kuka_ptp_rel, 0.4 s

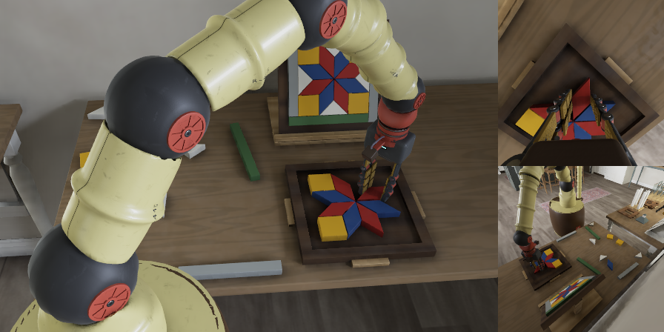R joints 53 37 30 71 0 43 -8, 433 -539 44, 0 0 -100, -71 -70 0, 38. Torso joints 237. Base. Camera -317 -177 870, 72 -6 -70, -8 -100 0

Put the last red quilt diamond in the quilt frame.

PTP_REL {A1 0.04, A2 -0.09, A3 0.17, A4 0.23, A5 0.02, A6 -0.24, A7 -0.04}
GRIP(53.1)
